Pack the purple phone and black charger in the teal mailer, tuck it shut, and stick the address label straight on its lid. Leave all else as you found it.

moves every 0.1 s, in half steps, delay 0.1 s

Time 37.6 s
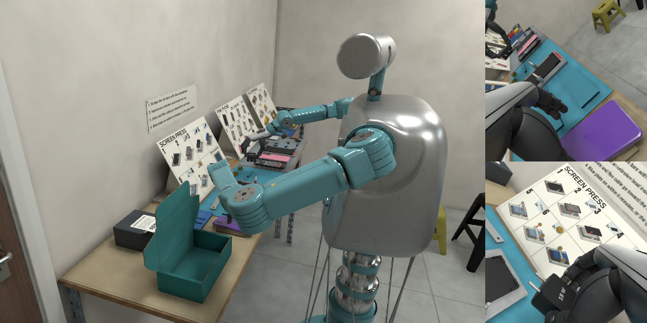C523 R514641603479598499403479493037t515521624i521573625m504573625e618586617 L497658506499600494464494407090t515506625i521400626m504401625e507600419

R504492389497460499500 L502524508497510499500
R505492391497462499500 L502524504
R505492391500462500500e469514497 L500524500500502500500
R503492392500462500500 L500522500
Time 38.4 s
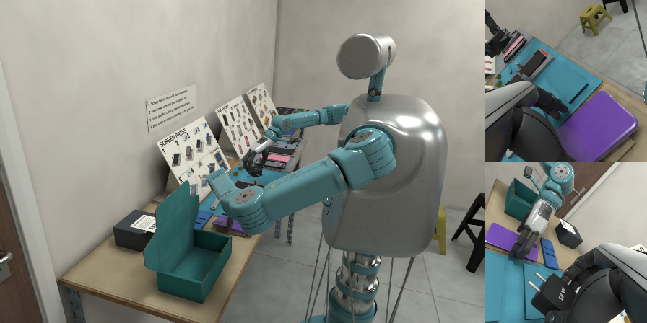C523 R516638557484598488421480442037t515521624i521573625m504573625e605593615 L497667507499600492458493410090t515506625i521400626m504401625e509604424

R502498465500488500500
R501500488
hold
hold
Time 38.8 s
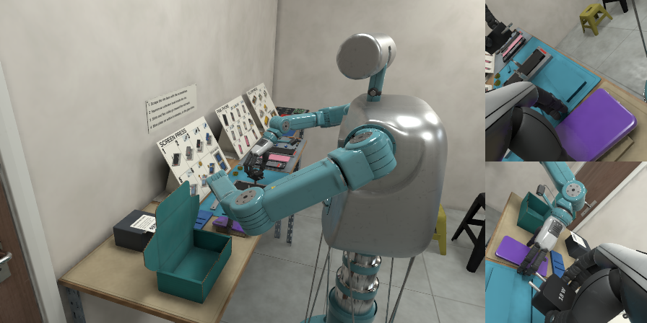C523 R516637551484598486426479436037t515521624i521573625m504573625e600596613 L497669507499600492458493410090t515506625i521400626m504401625e509605425

hold
Lt500498500i500502500m500503500
Lt500492500i500507500m500509500
Lt500489500i500510500m500512500
Lt500489499i500509499m500512500
Lt500491499i500509499m500505500
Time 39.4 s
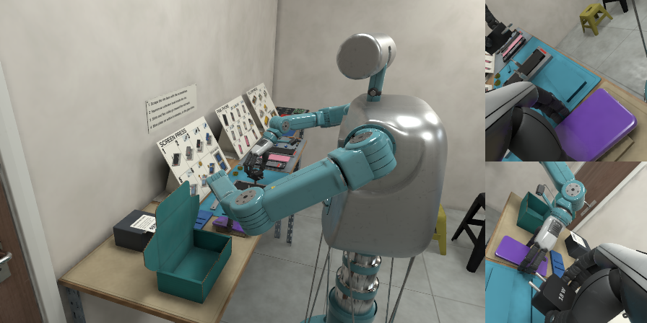C523 R516637551484598486426479436037t515521624i521573625m504573625e600596613 L497669507499600492458493410073t515498625i521409626m504410625e509605425

Lt500493501i500501501m500502500
Lt500482500i500506501m500505499
Lt501473499i500513501m500509499
L500496500i500514500
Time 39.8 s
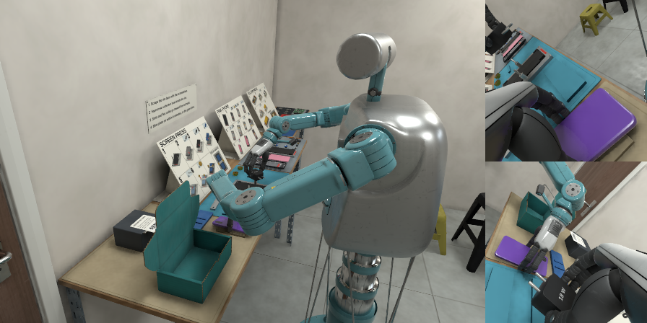C523 R516637551484598486426479436037t515521624i521573625m504573625e600596613 L497669507499600493458493410070t515496625i521410626m504410625e509605425

L500480500t501473498i499517499m500513499
L500458500
L500434500500496500500t501475496i500514498m501513498e484464488
L499420498500492500500
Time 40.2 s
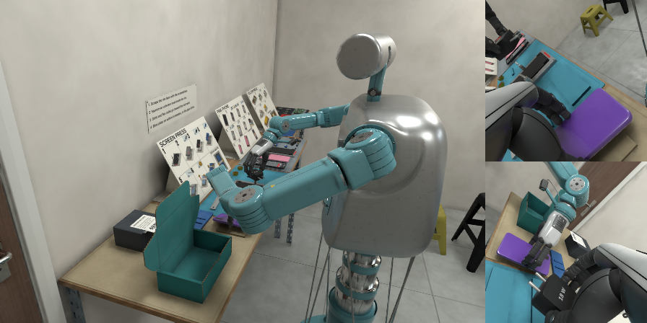C523 R516637551484598486426479436037t515521624i521573625m504573625e600596613 L497664507499600493458493410062t515491625i521414626m503412626e508603424

L500428496501480502500
L501446493501470502500
L500462491503464501500t501478497i499512499m500512498
L498474492502462499500t501481499i499510500m500510499
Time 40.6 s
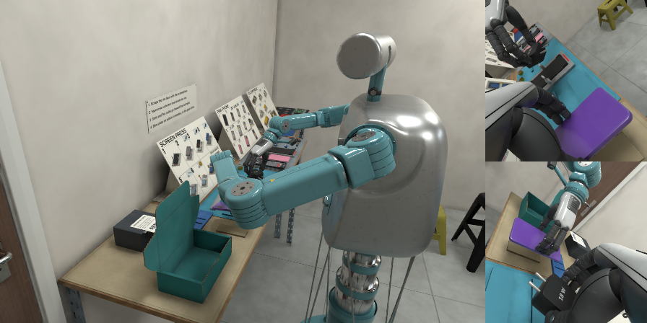C523 R516637551484598486426479436037t515521624i521573625m504573625e600596613 L497649506499600493474493404063t515491624i521414626m504412626e506596418

L498482492502462499500t501484499i499508500
L499484494501464502500t501486499i500507500m500509499
L501488493501464502500
L500488491503464501500t500486499
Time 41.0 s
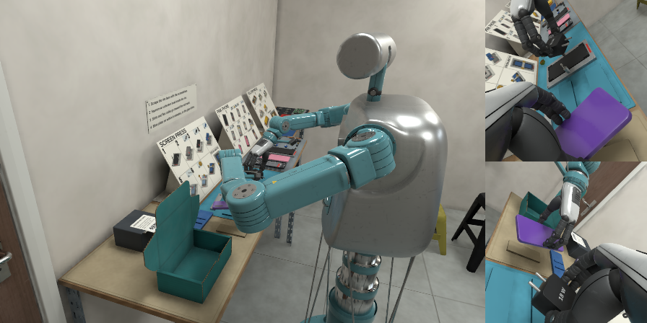C523 R516637551484598486426479436037t515521624i521573625m504573625e600596613 L497645504500600494501494400063t516491625i521414626m504412626e506594413

L500490491503462501500m500510498
L500492491503462501500t500485499i500508500
L500494491500462500500t500484499i500509500
Rt501525493m501491498 L500494491500460500500t500483499
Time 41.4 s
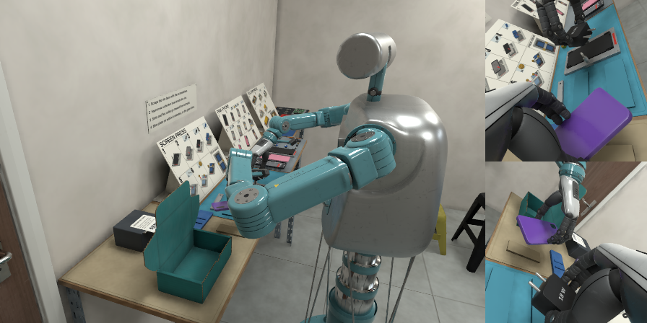C523 R516637551484598486426479436037t515521624i521573625m504573625e600596613 L497643502501600496528496404063t516492625i521414626m504412626e508595409

L499492489503452501500e504506495
L500492487504442503500t500481498m501511498e504510500
L500490487502438504500i500510499
L501490488503438501500
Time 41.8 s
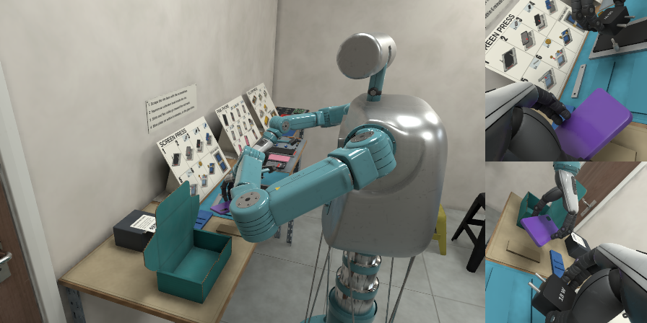C523 R516637551484598486426479436037t514521624i521573625m505574625e600595613 L497642500501600497562497422063t516492625i521414626m504412626e509597408

L500492487503438501500
L500492487501440502500
L501492488501450502500t501482499i499509500
L501494493501462502500
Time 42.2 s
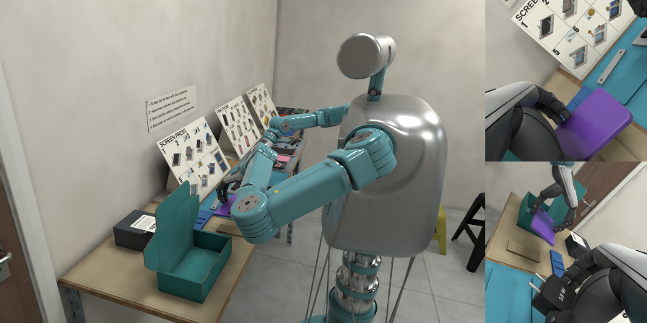C523 R516637551484598486426479436037t514521624i521573625m505574625e600596613 L497641497501600499587499451063t515492624i521415625m504412626e509602413

L501498497501480502500
L500500500500494500500
hold
Lt500480498m500511498
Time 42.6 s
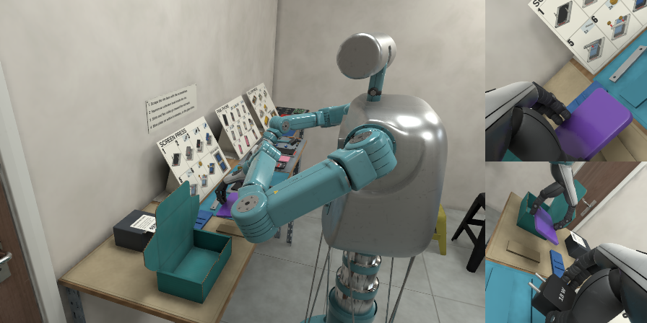C523 R516637551484598486426479436037t514521624i521573625m505574625e600596613 L496640496500600500595500468063t516492625i521415626m504412626e510603416

L500498500 B500501500
Rt503525493 B500507500
B500519500
B500533500
B501545499
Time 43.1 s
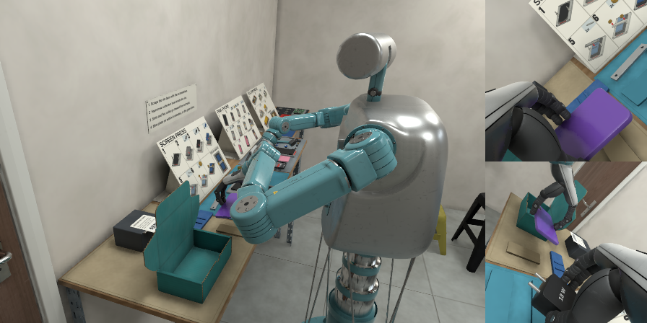C523 R515637548484598486426479436037t515521624i521573625m505574625e599596610 L496640494500600500595500468063t516492625i521414626m504412626e508603413

B501554499
B500559499
B500561500
B501559500
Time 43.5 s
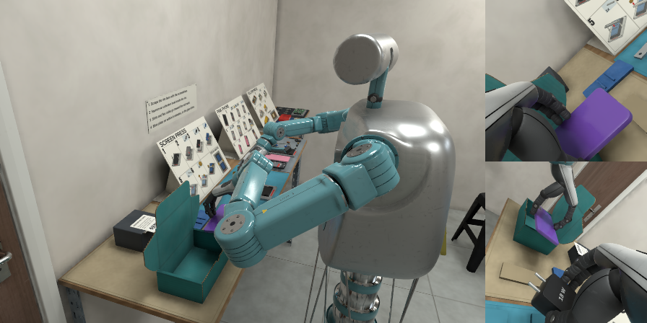C523 R508637530484598486426479436037t515521624i521573625m505573625e592596589 L489640475500600500595500467063t516492625i521414626m504412626e501603392

B501553499
B500545499
B500535499
B500522500
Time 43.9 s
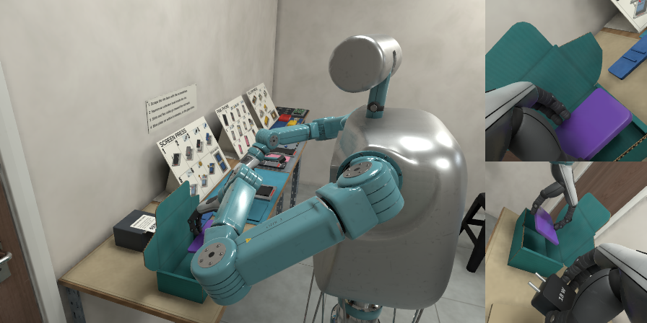C523 R499637504485598487426480436037t515521624i521573625m505573625e584596566 L480640449500600500594500467063t516492625i521414626m504412626e493603369

B500508500
hold
hold
Rt504525493
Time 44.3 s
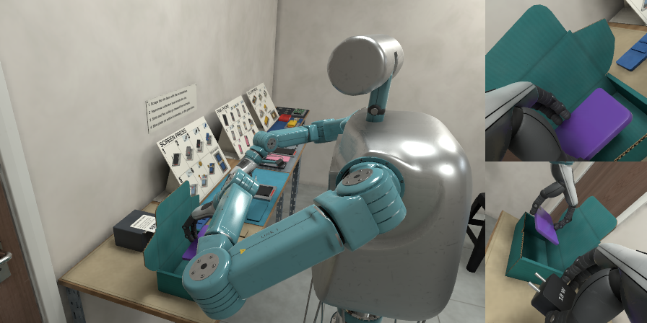C523 R498637498484598487426479436037t515521624i521573625m505573625e582596561 L478640444500600500594500467063t515492625i521414626m504412626e491603364

hold
hold
hold
L484502509502500508500
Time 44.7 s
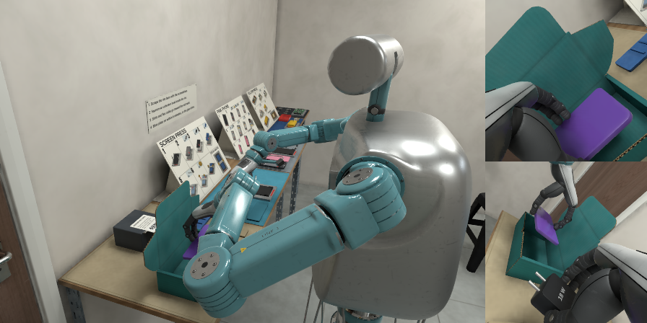C523 R498637499484598486426479436037t516521624i521573625m505573625e582596561 L478640444500600500594500467063t515492625i521414626m504412626e491603364

L466508516506500515500
L464528517506500515500
L474544514504498512500
L486554508
